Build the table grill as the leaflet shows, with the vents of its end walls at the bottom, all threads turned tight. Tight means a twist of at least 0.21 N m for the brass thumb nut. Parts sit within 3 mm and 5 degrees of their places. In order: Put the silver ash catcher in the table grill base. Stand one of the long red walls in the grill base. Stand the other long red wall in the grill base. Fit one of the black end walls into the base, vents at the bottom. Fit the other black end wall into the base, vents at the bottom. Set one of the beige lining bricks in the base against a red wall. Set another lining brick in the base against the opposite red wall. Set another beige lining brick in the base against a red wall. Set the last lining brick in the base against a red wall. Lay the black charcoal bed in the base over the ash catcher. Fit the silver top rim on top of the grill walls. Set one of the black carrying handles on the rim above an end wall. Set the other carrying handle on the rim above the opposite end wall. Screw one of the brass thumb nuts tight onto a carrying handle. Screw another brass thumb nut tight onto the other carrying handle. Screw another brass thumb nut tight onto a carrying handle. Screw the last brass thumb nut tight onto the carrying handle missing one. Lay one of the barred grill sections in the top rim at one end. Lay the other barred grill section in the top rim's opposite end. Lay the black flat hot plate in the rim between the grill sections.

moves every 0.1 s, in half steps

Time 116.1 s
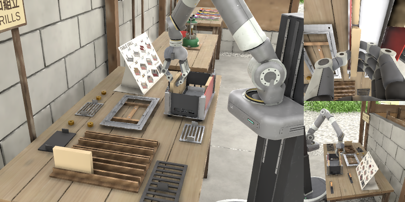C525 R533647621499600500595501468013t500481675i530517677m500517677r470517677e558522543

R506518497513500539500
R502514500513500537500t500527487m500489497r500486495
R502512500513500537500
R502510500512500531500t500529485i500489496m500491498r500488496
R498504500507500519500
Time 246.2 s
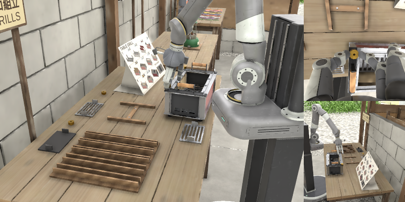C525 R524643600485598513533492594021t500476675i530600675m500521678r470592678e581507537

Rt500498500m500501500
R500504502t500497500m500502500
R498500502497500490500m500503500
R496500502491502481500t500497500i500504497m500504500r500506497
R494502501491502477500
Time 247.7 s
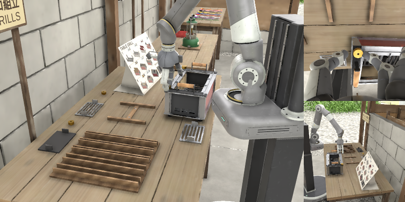C525 R524644597503600506532493595038t500471675i530623658m500532679r470624657e570509539

R523500479m500493499
R525500521m500491498
R526500563m500491498
R506502550m500498499
R483500512m500502500
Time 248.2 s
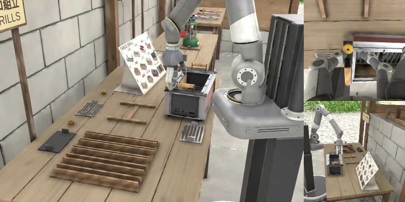C525 R528644603503600505532494595034t500467676i530624658m500524677r470624657e570509541

R466498504t500504500m500503501
R462502515t500506500
R469500526t500507499
R479500523t500509498
R477500481t500511498
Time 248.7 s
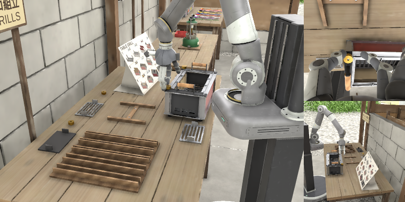C525 R520644605503600506532494594036t500467677i530624657m500527678r470624657e564511542

R476498439t500511498
R494498450t500504499
R519500488t500498500i500501499r500501500
R532502500
R537500489m500496499
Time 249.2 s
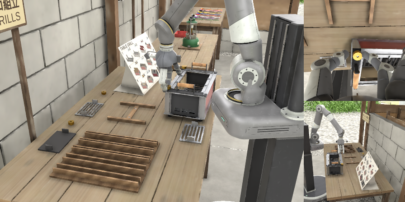C525 R522644598503600506532493595035t500472675i530625657m500531679r470625657e569509539

R529500476
R522500481m500493498
R525500523m500491498
R526500563m500492498
R506500550t500499500m500498499
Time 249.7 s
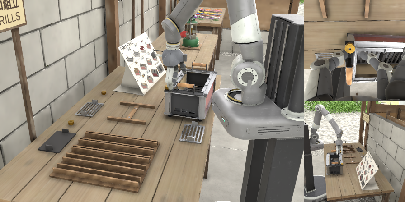C525 R529644603503600505532494594033t500469676i530625657m500525677r470625657e571509540

R481500512m500502500
R464498505m500503501
R461500513t500506499
R469500526t500507499
R479500523t500509499
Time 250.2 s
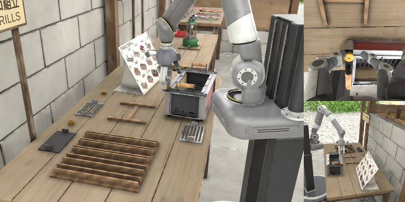C525 R521644605503600506532494595039t500464677i530625657m500527678r470625657e565510541

R477500481t500511498
R476500439t500511498
R493498448t500504499
R517500488t500498500
R532502500
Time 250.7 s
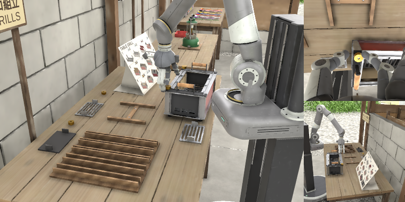C525 R520644598503600506532493595034t500473675i530625657m500531679r470625657e567509539

R537500489m500496499
R531500478m500495499
R522500481m500493498
R525500523m500491498
R526500563m500491498
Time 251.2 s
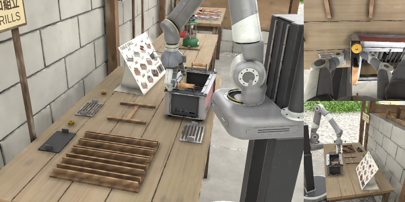C525 R528644600503600506532493594031t500471676i530625657m500526678r470625657e573508538

R506500550m500498499
R481500510m500502500
R464498505m500503501
R462500515t500505499
R469500526t500507499
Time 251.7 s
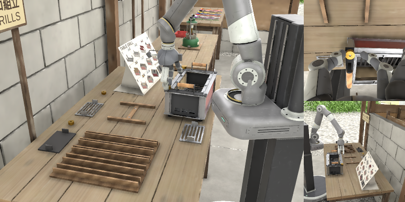C525 R522644604503600506532494595039t500465677i530625657m500527678r470625657e566510541

R479500523t500509499
R477500481t500510498
R476500439t500510498
R494498450t500504499
R517500488t500499500
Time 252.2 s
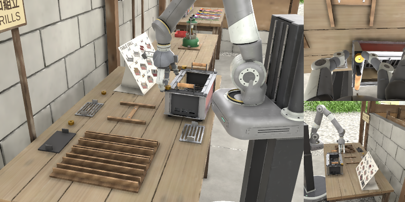C525 R518644598503600507532493595033t500474675i530625657m500530679r470625657e566510539

R532502500t500497501
R537500489m500496499
R531498478m500495499
R522500481t500499500m500493498
R523502523m500491498
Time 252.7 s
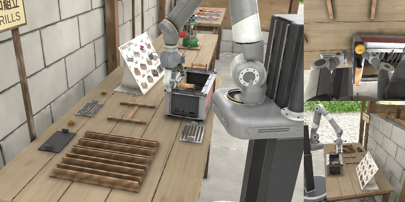C525 R526644596502600506532493594035t500471676i530625657m500529678r470625657e573508538

R526500563
R506500550m500498500
R483500512m500502501
R464498505
R463500511t500506499m500502500
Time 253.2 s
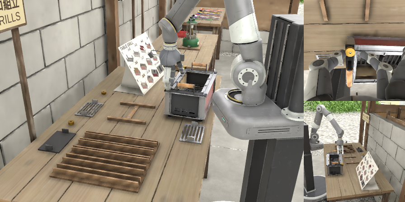C525 R525644603503600506532494595038t500465677i530625657m500526678r470625657e568509540

R475500513t500507499
Rt500509498
Rt500510498
Rt500511497
R499500506t500511497
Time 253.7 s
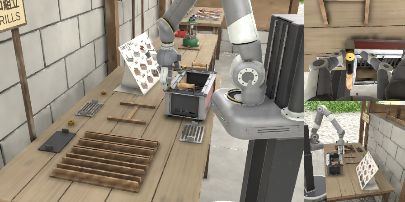C525 R522644604503600506532494594037t500466677i530625657m500527678r470625657e566510541

R494500517t500512497
R486498520t500512497
R480498482t500513497
R478500440t500512497
R496498450t500504499
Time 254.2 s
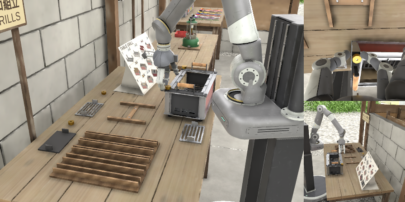C525 R518644598503600506532493594027t500478674i530625657m500529678r470625657e565510539

R517500488t500495501
R532502500t500493502
R537500489m500496499
R529500476t500496501m500495499
R522500479m500493499
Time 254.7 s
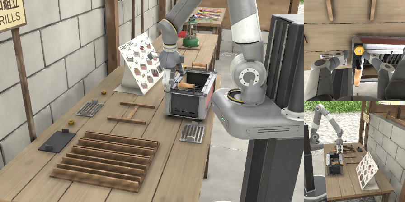C525 R525644596502600506532493594037t500472676i530625657m500532679r470625657e572508538

R523500523
R524500563m500492498
R506502550m500498499
R483500512m500501500
R466498504m500503501
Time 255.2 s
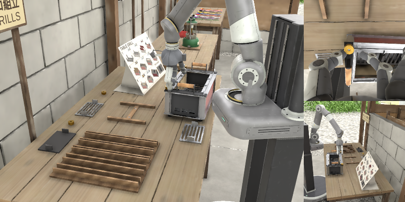C525 R527644603503600505532494595036t500466677i530625657m500525677r470625657e569509540

R461500513t500506499
R467500526t500508498
R477500523t500510498
R477500481t500511498
R476500439t500511498
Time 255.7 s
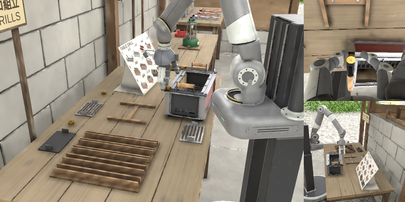C525 R519644602503600506532494594032t500472676i530625657m500527678r470625657e564511541

R493498448t500504499
R519498488t500498500
R532502500t500496501m500497499
R537500489m500496499
R529500476m500495499
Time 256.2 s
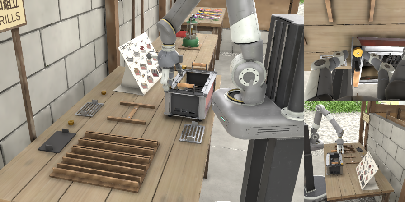C525 R524644597502600506532493595037t500471676i530625657m500532679r470625657e570509538

R522500481m500493498
R525500523m500491498
R526500563m500491498
R506500550m500498500
R481500512m500502501
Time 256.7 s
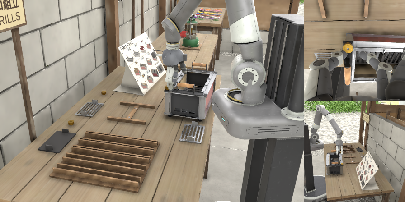C525 R528644603503600505532494595034t500467677i530625656m500524678r470625657e570509540

R464500505
R461502513t500505498m500502500
R469500526t500507498
R479498523t500509498
R477498481t500511498
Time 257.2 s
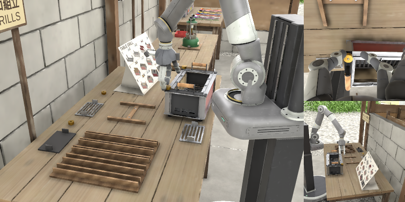C525 R520644605503600506532494594036t500467676i530625656m500527678r470625657e563511541

R476500439t500511498
R494500450t500504499
R517500488t500498500
R532502500
R537500489t500497501
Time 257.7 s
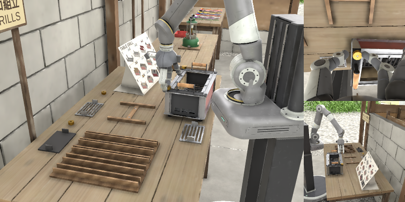C525 R522644598503600506532493595035t500472675i530625656m500531679r470625657e568509538

R531500476m500496500
R523500479m500493499
R525500523m500492498
R524500563m500492498
R504502550m500498500
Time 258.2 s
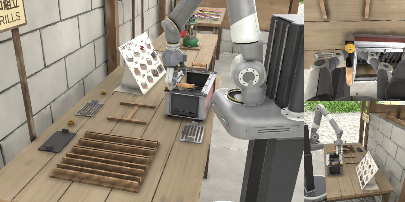C525 R529644603503600506532494594033t500468676i530625656m500525677r470625657e571509539

R483500512m500501501
R466498504t500504499m500502500
R462500515t500506499m500502500
R469500526t500507498
R479500523t500509498
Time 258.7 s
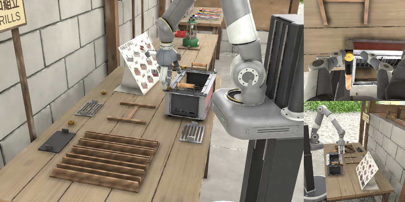C525 R521644605503600506532494595039t500465677i530625656m500527678r470625657e564511541

R477500481t500511497
R476500439t500511498
R493498448t500504499
R517498488t500498501
R532502500m500497499
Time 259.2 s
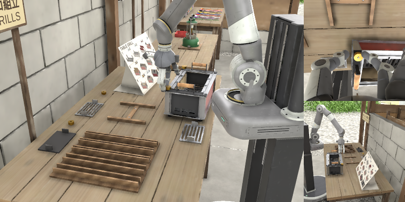C525 R520644598503600507532493595034t500473675i530625656m500530679r470625657e567509538

R537502489t500497501m500496499
R529500476m500495499
R522500481m500493499
R525500523m500492498
R526500563m500492498
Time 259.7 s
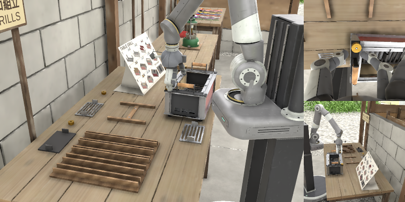C525 R528644600503600506532493594031t500471676i530625657m500526678r470625657e572508538

R506500550m500498500
R481502512m500501501
R464500505m500502501
R459500513t500505499m500502500
R467500526t500507498
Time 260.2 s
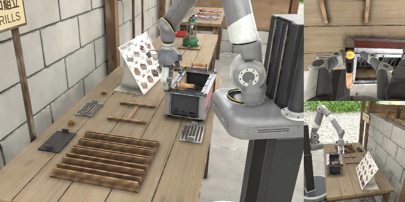C525 R522644604503600506532494595038t500465677i530625656m500526678r470625657e566510540

R479500523t500509498
R477500481t500510497
R476500439t500510498
R494498450t500504499
R518498486t500499501
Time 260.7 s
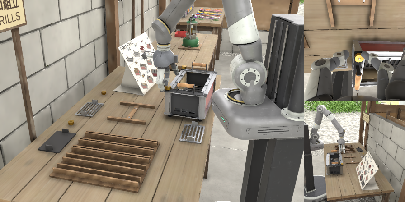C525 R518644598503600507532493594032t500474675i530625656m500530678r470625657e566510538

R532502500t500497501
R535502493m500497500
R525500489m500496500
Rm500493499
Rm500493499
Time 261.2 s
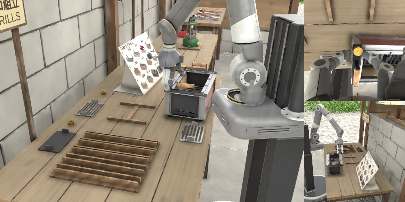C525 R524644597502600506532493594036t500471676i530625656m500531679r470625657e571509537

Rm500493498
R501502496m500492498
R506502487
R514500484m500491498
R525500519
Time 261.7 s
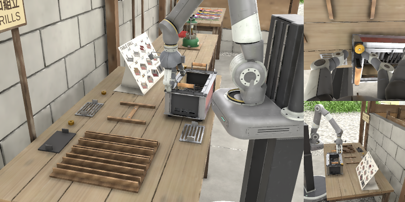C525 R526644596503600506532493594033t500471676i530625657m500528678r470625657e572508537

R526500561m500490497
R504500550m500499500
R481500512m500504501
R465500507m500505501
R460502515t500505499m500504501
